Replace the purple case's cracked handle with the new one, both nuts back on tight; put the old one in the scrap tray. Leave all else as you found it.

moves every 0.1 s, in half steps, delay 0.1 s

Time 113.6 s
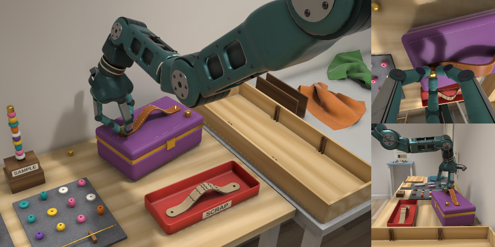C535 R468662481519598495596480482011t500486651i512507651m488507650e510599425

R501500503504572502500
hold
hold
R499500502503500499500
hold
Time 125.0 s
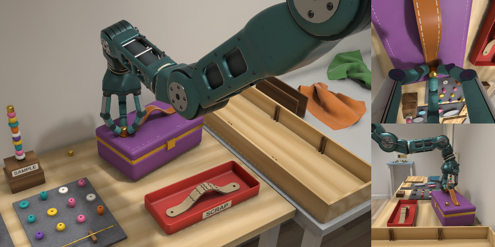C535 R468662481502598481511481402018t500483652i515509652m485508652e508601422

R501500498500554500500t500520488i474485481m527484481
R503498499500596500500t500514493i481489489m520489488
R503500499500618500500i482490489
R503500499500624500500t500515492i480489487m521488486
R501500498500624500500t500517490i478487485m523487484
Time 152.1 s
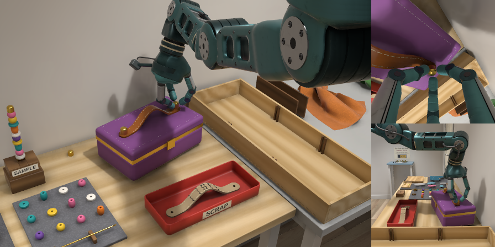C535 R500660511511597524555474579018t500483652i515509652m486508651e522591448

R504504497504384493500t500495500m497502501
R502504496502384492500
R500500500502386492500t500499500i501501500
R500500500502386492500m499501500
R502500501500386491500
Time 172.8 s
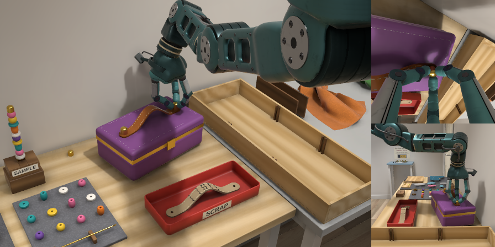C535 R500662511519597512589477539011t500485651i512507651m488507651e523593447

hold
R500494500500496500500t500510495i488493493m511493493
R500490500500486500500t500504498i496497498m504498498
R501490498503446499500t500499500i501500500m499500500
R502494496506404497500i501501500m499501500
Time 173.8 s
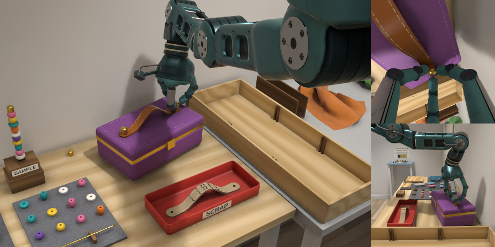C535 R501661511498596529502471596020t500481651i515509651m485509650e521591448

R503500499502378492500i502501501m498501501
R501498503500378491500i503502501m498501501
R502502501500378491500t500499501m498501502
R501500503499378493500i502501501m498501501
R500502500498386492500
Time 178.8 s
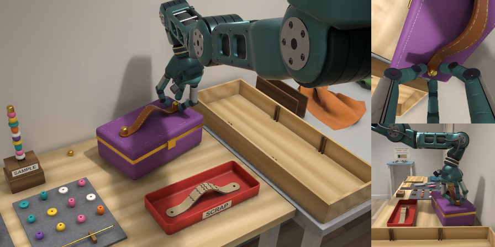C535 R501661511481596521427472562028t500478652i520512653m481511652e519590448

R499500502499386493500
R499502502498386495500
R498502504497388494500
R498500504496386495500
R496498503497386496500
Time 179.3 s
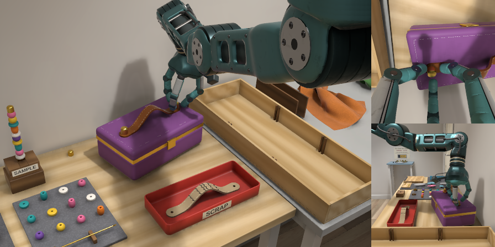C535 R501661511479597493411478461028t500478652i520512653m481511652e519593446

R498500504498388499500
R497502501498386499500
R499500502500394500500
R499500502502432501500
R502500501502472501500
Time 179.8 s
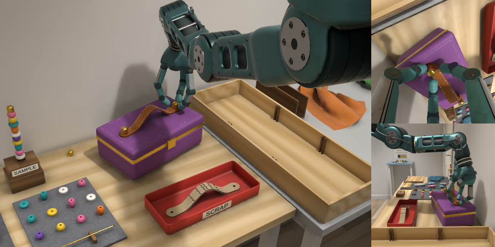C535 R500661511494597478474477406028t500478652i520512653m481511652e520597445

hold
R500500500
hold
hold
R500500500500504500500t500502500i497498500m502499500
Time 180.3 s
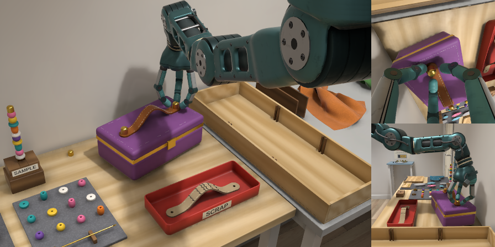C535 R500661511496597478486478404028t500478652i520512653m481511652e521598444

R500502500t500504500i495497500m504498500
R501502498500504500500t500504500
R500500500500506500500t500504500i495497500m504498500
R500500500500508500500t500504500m504498500
R500500500500516500500t500508496i490494494m510494494
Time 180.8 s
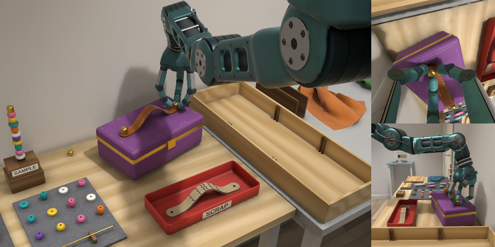C535 R500662511495597478481478404017t500482653i514508653m486508652e521598444

R502500496498554499500t500517490i478487484m521488485
R503500495500596500500t500515491i482489487m518490488
R503500495502618501500t500520489i479488485m521488486
R503504495502624501500t500523486i478487483m523487483
R501506494501624503500t500520488i476486481m525486480
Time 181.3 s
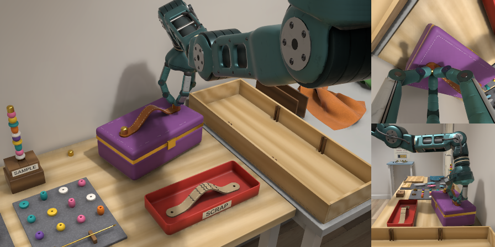C535 R501660511480597490419477446004t500490648i508504649m490506650e519594446

R499510493501618503500
R498512495501576503500t500512493i479488484m522487482
R498512495498530499500t500507497i487492491m514492490
Rt500503499i492495495m509495494
Rt500493506i508504506m492504505
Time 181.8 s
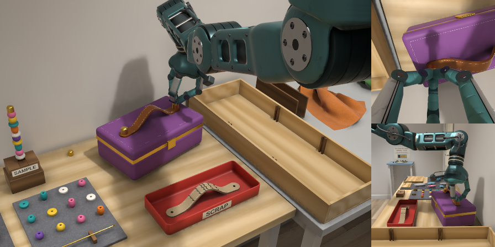C535 R501660511477597504403477497000t500493647i505503647m494504648e519593446

Rt500494504i503502503m499501502
Rt500490503i509505504m494503502
Rt500482502i520511506m485508502
R497506496t500477501i527516506m478513502
R496496498499498502500t500482500i524514504m481511501
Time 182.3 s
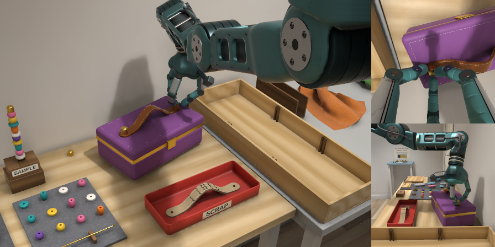C535 R501661511477597503403477497035t500471653i521512652m478513652e519592447

R498468499500490500500i513507501
R502446496501476498500
R502426488500450491500
R506420473502424483500
R507426463505406478500
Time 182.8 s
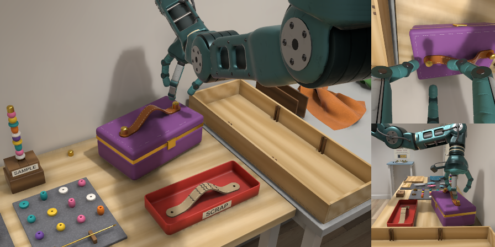C535 R501649509480598498406481472060t500462652i533519653m467519652e519596444

R509436455508400477500
R508446456512408479500
R510456462513422484500
R507476479507452492500
R504492493502480496500
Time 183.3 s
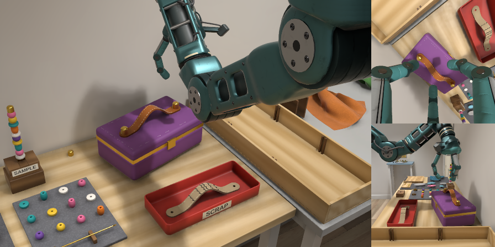C535 R504634499500600500452500412060t500462652i533519653m467519652e518612432

hold
hold
hold
hold
hold
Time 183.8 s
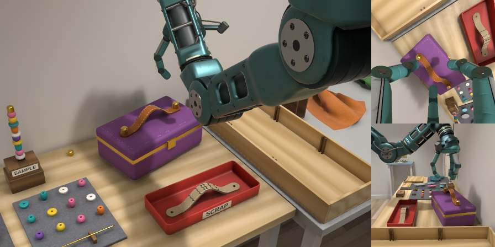C535 R504634499500600500454500411060t500462652i533519653m467519652e518612432

hold
hold
hold
hold
hold
hold
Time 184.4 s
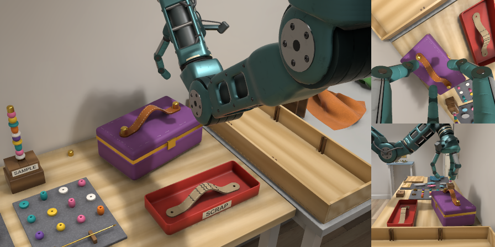C535 R504634499500600500454500411060t500462652i533519653m467519652e518612432

hold
hold
hold
hold
hold
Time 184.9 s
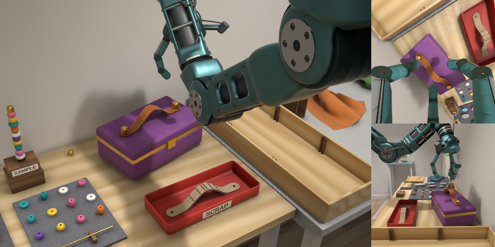C535 R504634499500600500454500411060t500462652i533519653m467519652e518612432

done
